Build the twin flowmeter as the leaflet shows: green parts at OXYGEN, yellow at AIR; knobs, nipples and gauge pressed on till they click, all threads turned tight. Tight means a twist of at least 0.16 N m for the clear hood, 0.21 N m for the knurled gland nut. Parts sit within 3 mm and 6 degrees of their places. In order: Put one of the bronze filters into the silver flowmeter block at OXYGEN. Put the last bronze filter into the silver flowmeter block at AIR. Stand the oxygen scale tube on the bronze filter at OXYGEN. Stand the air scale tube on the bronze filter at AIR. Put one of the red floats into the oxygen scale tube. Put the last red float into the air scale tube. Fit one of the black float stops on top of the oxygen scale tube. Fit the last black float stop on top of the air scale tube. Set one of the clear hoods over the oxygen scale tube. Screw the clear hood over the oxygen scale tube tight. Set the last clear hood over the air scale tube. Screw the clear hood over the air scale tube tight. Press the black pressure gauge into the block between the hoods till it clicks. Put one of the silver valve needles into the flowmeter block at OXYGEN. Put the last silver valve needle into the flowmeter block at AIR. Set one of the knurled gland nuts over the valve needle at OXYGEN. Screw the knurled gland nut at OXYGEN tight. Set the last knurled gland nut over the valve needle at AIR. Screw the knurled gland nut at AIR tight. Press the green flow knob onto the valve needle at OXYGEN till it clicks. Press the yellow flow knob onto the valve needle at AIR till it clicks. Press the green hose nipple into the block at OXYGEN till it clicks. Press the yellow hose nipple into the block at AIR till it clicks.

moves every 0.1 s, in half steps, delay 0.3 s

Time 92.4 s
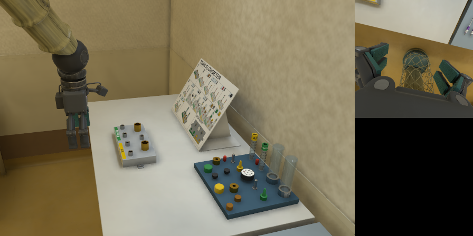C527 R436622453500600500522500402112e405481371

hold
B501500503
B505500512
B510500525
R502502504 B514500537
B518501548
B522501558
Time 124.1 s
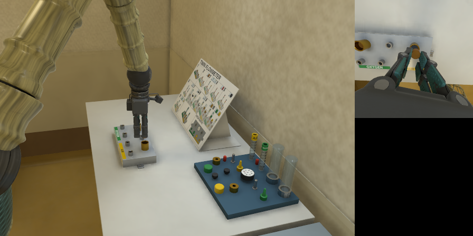C527 R469660531500600500506500400020e454505463

hold
hold
hold
hold
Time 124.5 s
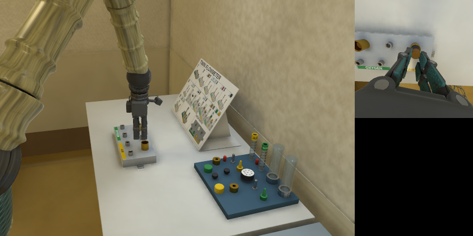C527 R468662531500600500506500400020e454506464

hold
R502508501
R502518501
R502520501
R500518500
R500514500
R500512500
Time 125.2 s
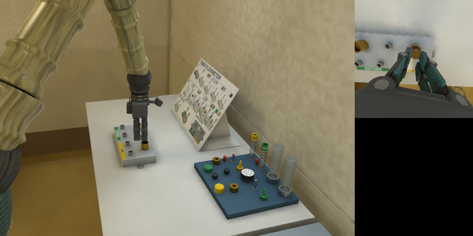C527 R469664531500600500506500400020e455507465

hold
hold
hold
R500500500500500500512
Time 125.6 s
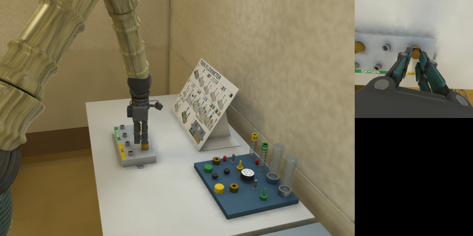C527 R469668531500600500506500400020e455509467

R500500500
hold
hold
hold
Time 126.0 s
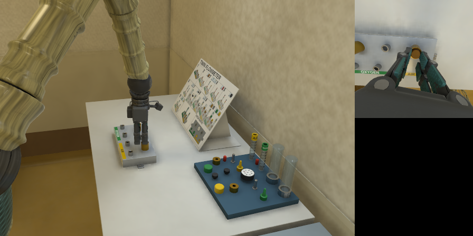C527 R469668531500600500506500400030e455510467

hold
R500486500
R504474499500500500507
R519474495
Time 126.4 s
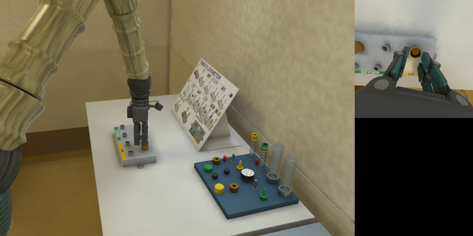C527 R469668531500600500506500400032e455510467

R541482490
R571484486e547498472
R593482483e561500464
R602480479e564502459
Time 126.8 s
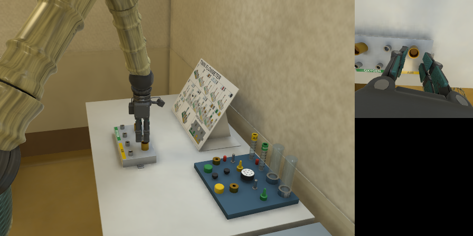C527 R472663531500600500506500400039e456507464

R604480478e562504460
R604480480e560506460
R604480480e556506461
R604480480e554510462
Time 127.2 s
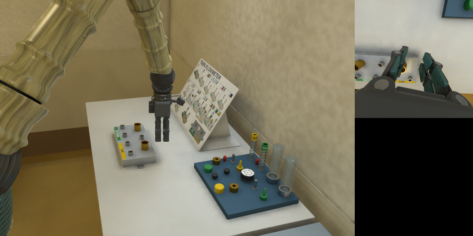C527 R492659526499600500506500400039e468507457

R604478480500502498500e550512463
R604480478
R604480478
R604480480
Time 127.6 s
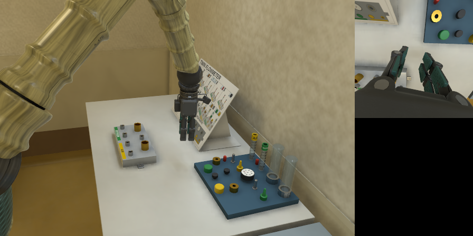C527 R515655521499600500506500400039e481509448

R604480480
R604480480e547524466
R604480480
R602480479
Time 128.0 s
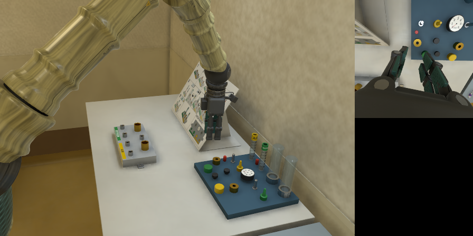C527 R539650516499600500505500400039e492512440

R598480480
R589482484
R581484484
R565488488e527526485
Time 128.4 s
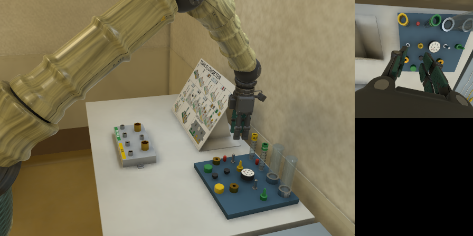C527 R562646511499600500505500400039e502519433

R553490491
R537498493
R524506496
R512512497
